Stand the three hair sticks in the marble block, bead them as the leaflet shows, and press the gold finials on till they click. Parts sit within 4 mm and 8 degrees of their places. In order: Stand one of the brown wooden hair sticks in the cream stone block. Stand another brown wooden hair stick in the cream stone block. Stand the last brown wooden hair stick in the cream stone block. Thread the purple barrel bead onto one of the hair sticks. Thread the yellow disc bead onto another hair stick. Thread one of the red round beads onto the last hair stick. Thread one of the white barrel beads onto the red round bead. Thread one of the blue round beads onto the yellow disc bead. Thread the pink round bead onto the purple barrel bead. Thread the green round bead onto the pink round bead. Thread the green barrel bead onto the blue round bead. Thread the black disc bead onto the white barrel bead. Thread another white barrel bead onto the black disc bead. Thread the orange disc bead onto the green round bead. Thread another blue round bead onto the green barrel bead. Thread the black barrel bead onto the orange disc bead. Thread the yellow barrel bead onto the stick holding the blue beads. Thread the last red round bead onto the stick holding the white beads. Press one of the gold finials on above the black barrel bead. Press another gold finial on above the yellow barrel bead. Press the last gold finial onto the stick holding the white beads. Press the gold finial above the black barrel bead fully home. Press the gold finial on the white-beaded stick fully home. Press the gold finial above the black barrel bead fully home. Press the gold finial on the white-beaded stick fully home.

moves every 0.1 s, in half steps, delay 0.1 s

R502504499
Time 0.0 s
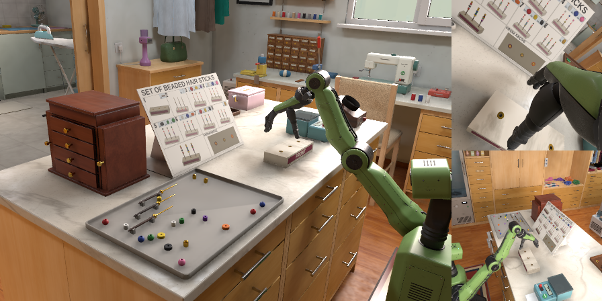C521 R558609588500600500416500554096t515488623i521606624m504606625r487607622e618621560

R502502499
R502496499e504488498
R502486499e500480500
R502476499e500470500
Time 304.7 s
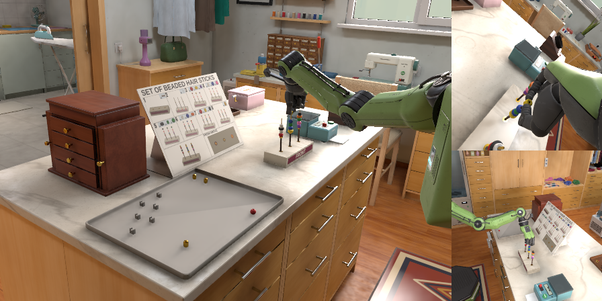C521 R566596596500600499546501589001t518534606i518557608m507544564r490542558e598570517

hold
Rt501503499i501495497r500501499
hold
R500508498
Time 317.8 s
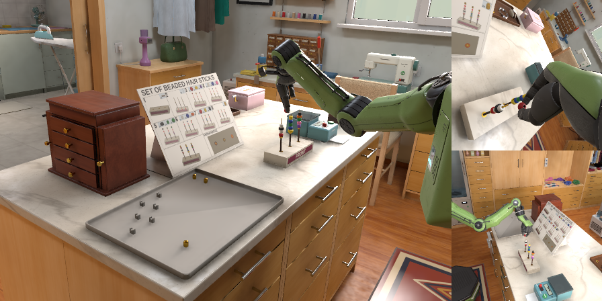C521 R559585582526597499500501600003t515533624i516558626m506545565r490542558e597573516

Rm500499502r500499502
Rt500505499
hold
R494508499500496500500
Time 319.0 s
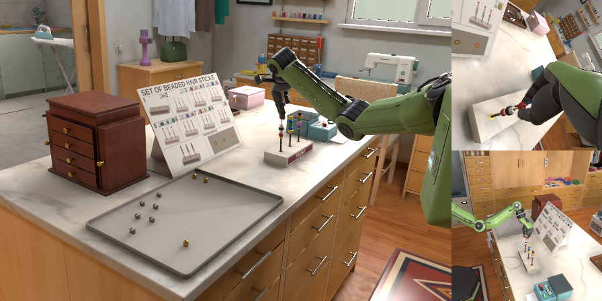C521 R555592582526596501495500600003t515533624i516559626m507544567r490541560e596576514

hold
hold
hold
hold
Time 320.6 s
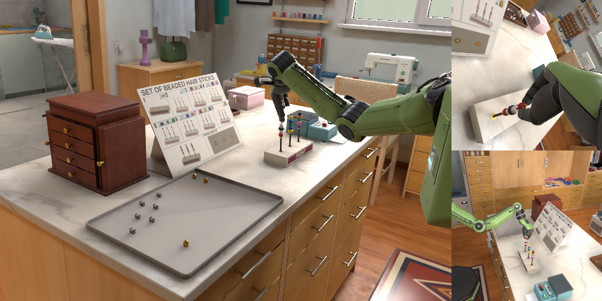C521 R555595582526596501496500600003t515533624i516559626m507544567r490541560e596577514

R502508500
hold
hold
hold
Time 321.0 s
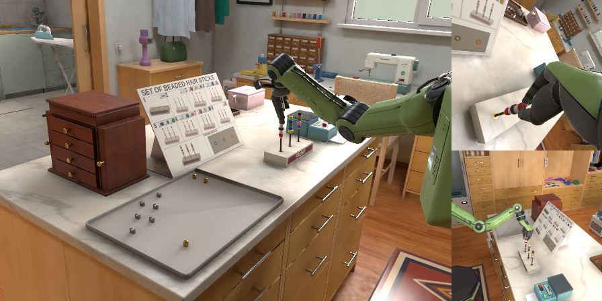C521 R555596582526597500497500600003t515533624i516559626m507544567r490541560e596577514

Rt501502499i500497499
R500500498t499500500i500499500
R502498498t500499500i500502500
R502494500t500497500i500503500
R500480500500498500500t500496500i499504500
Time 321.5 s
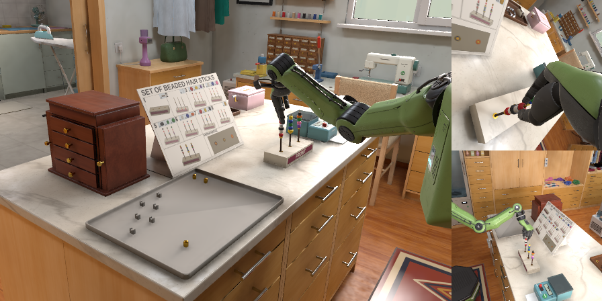C521 R555595582526596500497500600005t515532624i516560626m506544567r490541560e596577514

R500466498500496500500t500495500i499507500m500500502r500500502
R500454498500494500500t500498500i499505499m500499503r500499504
R502454498500494500500m500500505r500499504
R502470500500496500500m500500504r500499504
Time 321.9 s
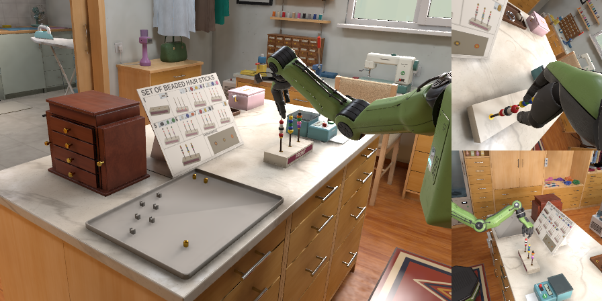C521 R555587582526597501494500600012t514528624i515566625m507543570r490541563e595573515

hold
Rm500500502
Ri500499500
hold
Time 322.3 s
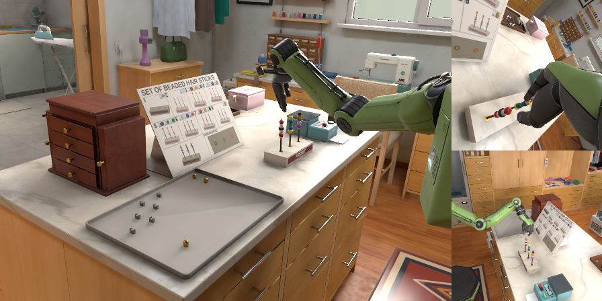C521 R555585582526597502492500600012t515528624i515566625m507543574r490540566e595573515

hold
Rt501499501i500502501
Rt500491502i499512502
Rt500477502i499525502
Rt500467499i500532498
R500502498t500469497i501527496
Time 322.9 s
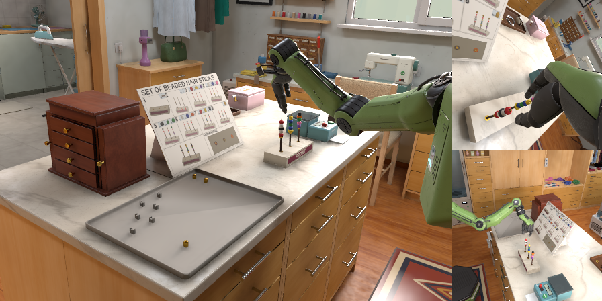C521 R555585582526597502492500600036t515513627i514585628m507543574r490540566e595573515

hold
hold
hold
hold
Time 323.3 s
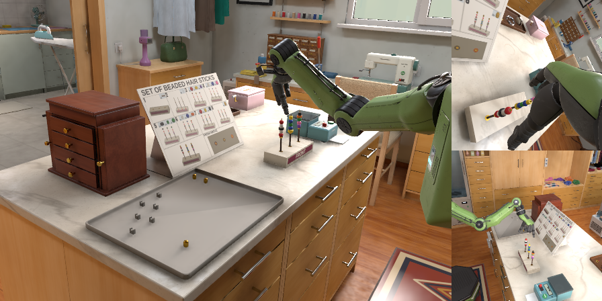C521 R555585582526597502492500600071t515488623i515606624m507543574r490540566e595573515

R489514490500498500500t500512502i500492502
R474528482498494502500t501516501i500488502
R456544471498490502500t501516497i500488501
R443554462497488504500t500511491i500488494
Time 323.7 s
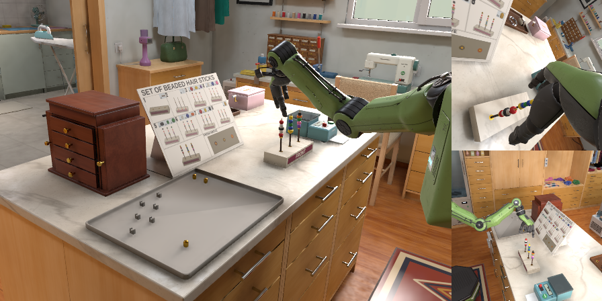C521 R552588580525597501490501599053t515501624i515596626m507543574r490540566e593576513

R436560455497488506500t501512483i500489489
R434562452497486508500i501488483
R434564452497486508500t501512491i501490488
R434564452497486510500t500511497i501490493
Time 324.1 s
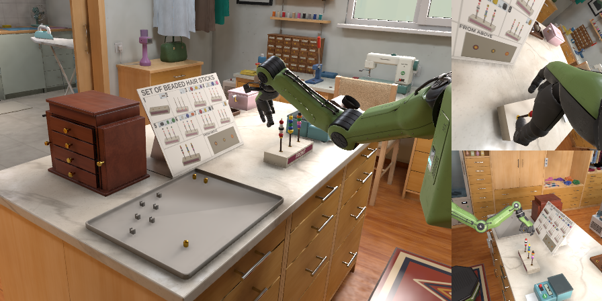C521 R538601571521598502480502598031t517515608i516579611m507543574r490540566e589584507

R432564450498486512500t501511499i501490499
R433562448498486514500i501494500
R435562446498486514500t499498499i500499499m500500499r500500499
R437560447498488514500t499495500i500497500m499500500r500500501
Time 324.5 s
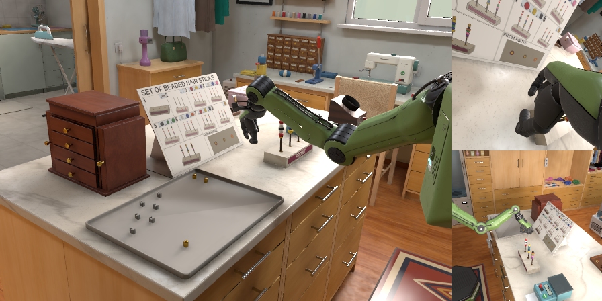C521 R525614560513599502470502596014t517527607i517569608m507543574r490540566e586592500

R441560447496488516500t500499500i500495500
R445554450496490516500t501503500m500500501r500500501
R457542460498492512500t501504500i500498500
R469528473499494510500t500504500
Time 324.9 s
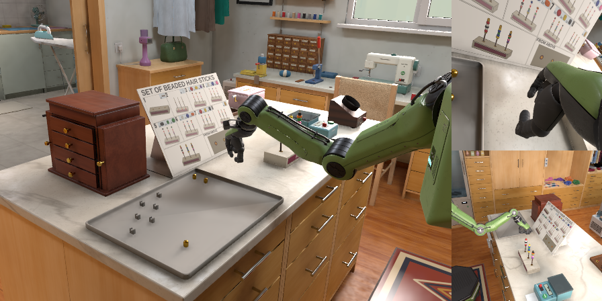C521 R513625549503600501463501593013t517525606i517565608m506543574r490540566e584599493

R484516486t500501500i500498499m500501500r500500499
Rt500502500i500499500
Rt500500499i500498499
Rt500503499i500497499m500500497r500500498
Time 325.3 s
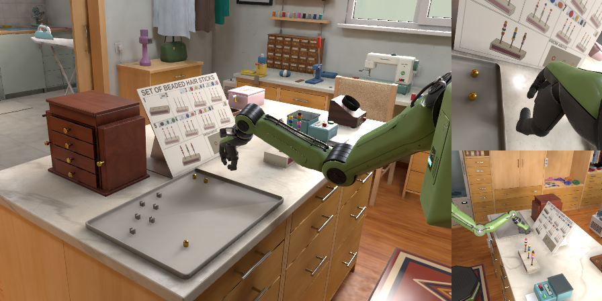C521 R510628547500600500461500592010t517529606i518563607m506544573r490540565e584600492

Rt500501500i500501500m500500501r500500501
Rm500500501r500500501
R498500500
hold
R498502500
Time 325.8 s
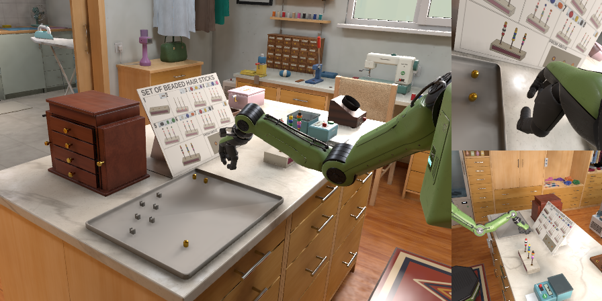C521 R510627547500600500461500592010t517529606i518565608m506544574r490540566e584599492

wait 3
B500500505
B500500518
B500500533
R496502497 B500500539
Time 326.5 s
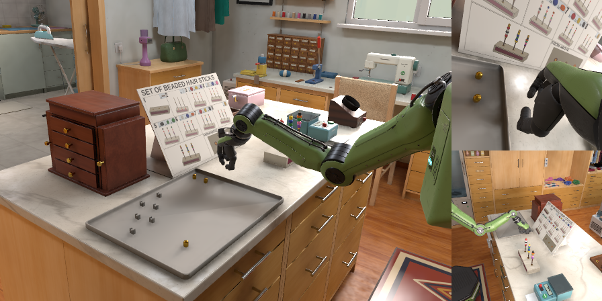C521 R505627543500600500458500591010t517529606i518565608m506544574r490540566e579599490

B500500532
B500500516
R503502503
hold
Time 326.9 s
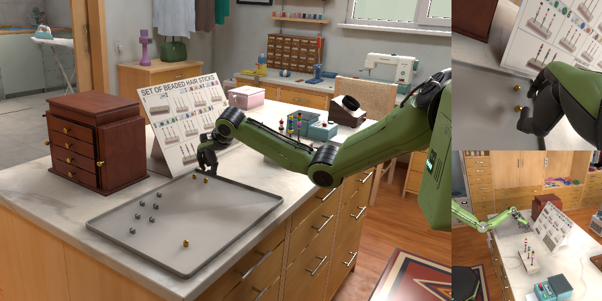C521 R494627534500600500451500587010t517529606i518565608m506544574r490540566e573599487

hold
hold
R499504498
R497518497500498500500
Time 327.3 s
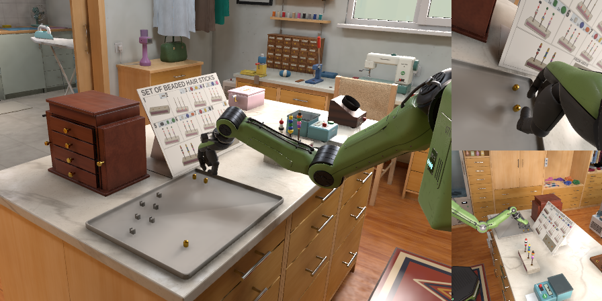C521 R494628534500600500452500588010t517529606i518565608m506544574r490540566e573599487

R493534494500494500500
R493542494500494500500
R495536495500496500500
R499522498
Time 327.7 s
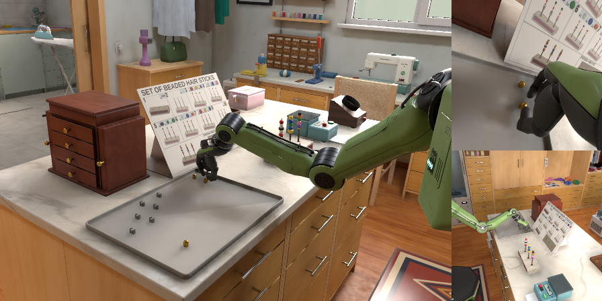C521 R493634534500600500449500586010t517529606i518565608m506544574r490540566e574601486

hold
hold
hold
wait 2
R498502500
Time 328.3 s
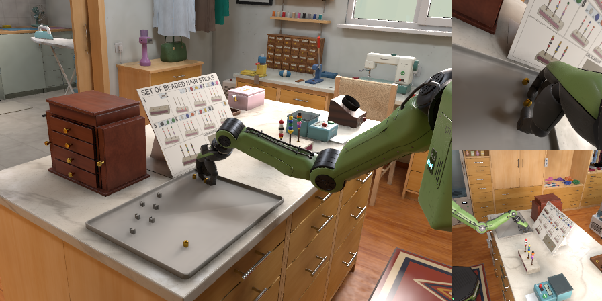C521 R493635534500600500448500586010t517529606i518565608m506544574r490540566e574601485

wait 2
R499502498
hold
Rt500504500i500496500
Rt500505500i500495500
hold
Ri500495500
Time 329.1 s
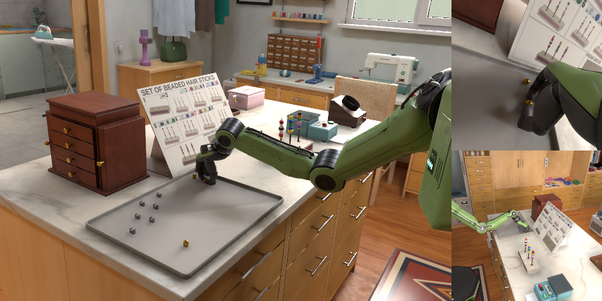C521 R493635533500600500448500586004t517534606i518561608m506544574r490540566e574601485

Ri500495500
Ri500497500
Rt500500499i500499499m500500499r500500499
Rt501502498i501498498m500500497r500500497
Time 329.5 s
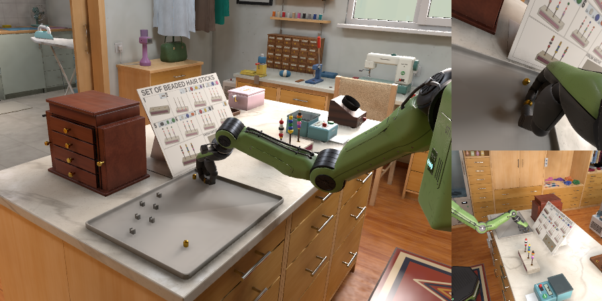C521 R493635533500600500448500586002t517533606i518558608m506544574r490540566e574601485

R498500500
R498482500500502500500t501504499i501496499m500500497r500500497
R501458502500506500500i500496499m500500497r500500497
R517442523499514496500m500500497r500500497
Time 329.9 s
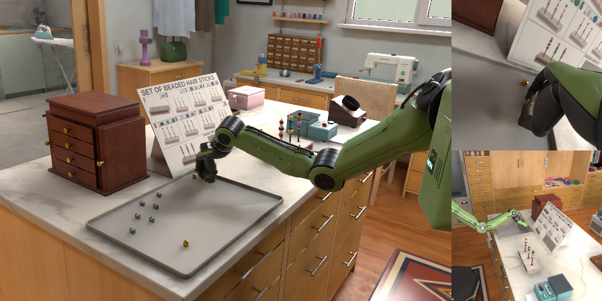C521 R493631534500600500450500587001t518534606i519557608m506544570r490540562e573600486

R534438546496522491500i500496498m500500497r500500497
R552446565495528486500i501496498m500500497
R566454574497530487500m500500497r500501498
R573460578499532487500
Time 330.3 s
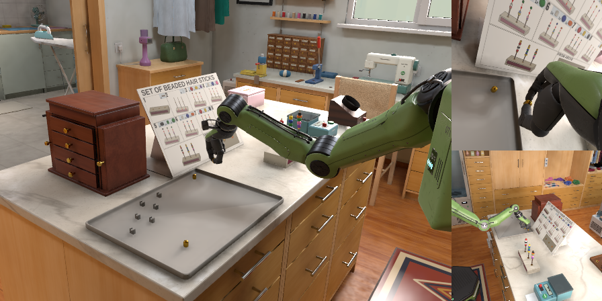C521 R503619546508600497467506594001t518534606i519557608m507544566r490540559e573592494

R577462579500530490500
R580462578500530490500m500501499r499501499
R580464576502530492500
R582464576501532494500
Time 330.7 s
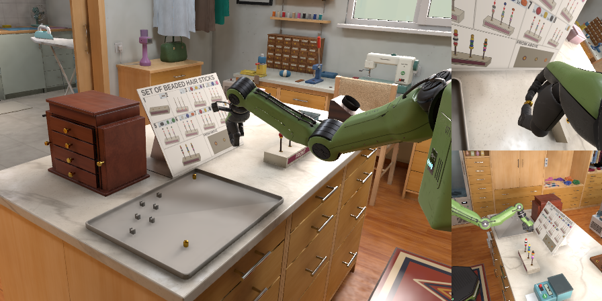C521 R519611562513599494489507599001t518534606i519557608m507545565r490542558e576584503

R582464574503530497500
R583462572503530497500
R586464569504530499500
R586464567506530500500
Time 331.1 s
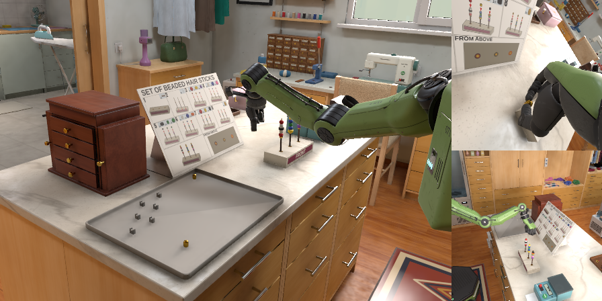C521 R536603578513599493512505599002t518534606i519557608m507545564r489542557e582575510

R586464567506528501500
R589462566507528504500
R589464564509528504500
R592466562511526505500
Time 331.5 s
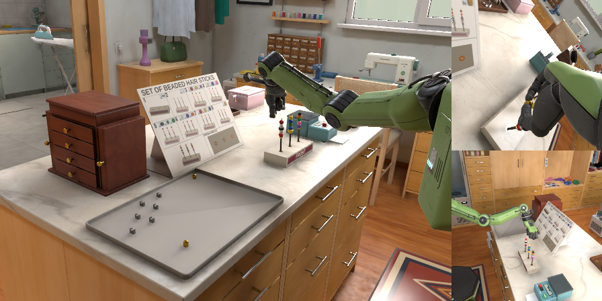C521 R554595592510599495532501595002t518534606i519557608m507545564r489542557e588567516

R592470560511526505500
R591478558511526507500
R585486554511524507500
R568500542509518506500
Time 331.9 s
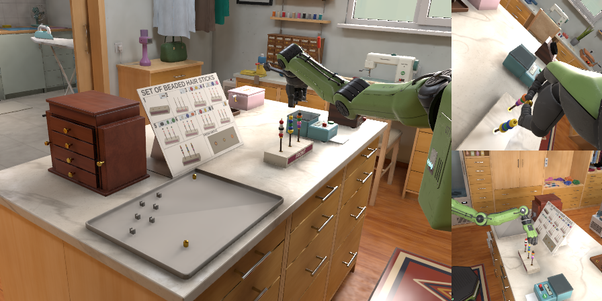C521 R573590605505600501549497587002t518534606i519557608m507545564r489542557e596560520

R545510528507512504500
R521510514
R507506504502502500500
hold
